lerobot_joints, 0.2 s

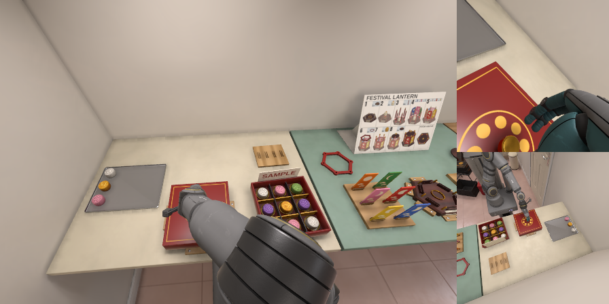R joints -113 20 -65 134 -33 17 84, 341 242 117, -3 2 -100, 100 -1 -3, 37, tips 13 15 105, 20 65 106, 6 65 106. Torso joints 581. Base. Head -5 48. Camera 18 153 732, 67 -6 -74, -8 -100 0
{"j1.pos": -113.2, "j2.pos": 19.7, "j3.pos": -65.1, "j4.pos": 133.9, "j5.pos": -32.7, "j6.pos": 17.2, "j7.pos": 83.6, "grip.pos": 46, "thumb_x.pos": 12.7, "thumb_y.pos": 15.1, "thumb_z.pos": 104.5, "index_x.pos": 20.2, "index_y.pos": 64.8, "index_z.pos": 105.7, "middle_x.pos": 5.6, "middle_y.pos": 65.3, "middle_z.pos": 105.5, "t1.pos": 580.7, "forward.pos": 0.0, "left.pos": 0.0, "turn_left.pos": 0.0, "pan.pos": -4.6, "tilt.pos": 47.6}

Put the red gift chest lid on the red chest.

{"j1.pos": -128.4, "j2.pos": 9.6, "j3.pos": -78.7, "j4.pos": 132.4, "j5.pos": -41.3, "j6.pos": 28.3, "j7.pos": 86.2, "grip.pos": 45, "thumb_x.pos": 12.7, "thumb_y.pos": 15.2, "thumb_z.pos": 104.6, "index_x.pos": 20.2, "index_y.pos": 64.2, "index_z.pos": 105.9, "middle_x.pos": 5.6, "middle_y.pos": 64.4, "middle_z.pos": 105.6, "t1.pos": 580.7, "forward.pos": -0.1, "left.pos": -0.2, "turn_left.pos": 0.0, "pan.pos": -4.7, "tilt.pos": 47.6}
